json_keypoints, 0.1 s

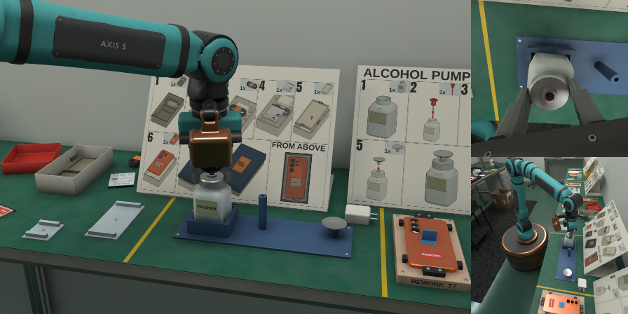R 689 3 111, 0 0 -100, 81 -59 0, 49. Camera 165 -717 518, 58 72 -38, 77 -63 -1
{"arm": {"points": [688.7, 2.9, 231.3, 661.4, 23.1, 111.2, 716.7, -17.3, 111.3]}}

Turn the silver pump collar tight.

{"arm": {"points": [688.3, 2.7, 231.0, 655.5, 26.8, 111.0, 721.7, -21.4, 111.1]}}
